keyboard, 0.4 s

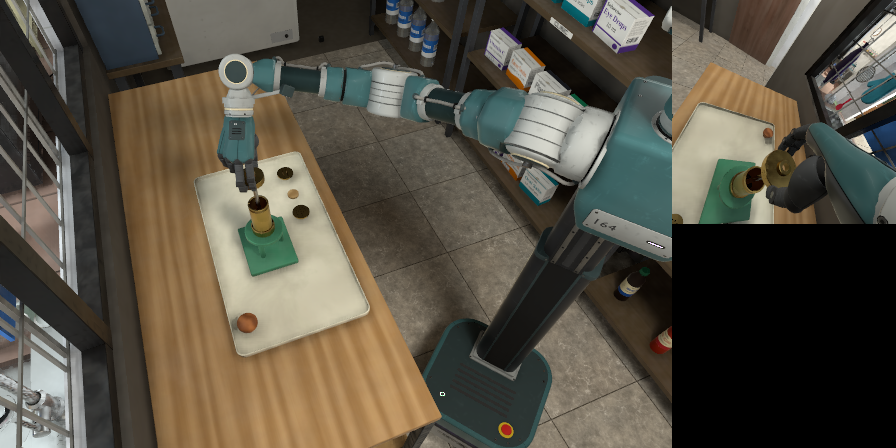R -196 780 712, 0 100 0, -6 0 -100, 51, tips 16 14 125, 24 79 125, 6 81 125, -10 43 56, -22 42 51. Base. Camera 1861, -1 81 59, 100 1 0

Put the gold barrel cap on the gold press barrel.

> d1 f3 w1 x14
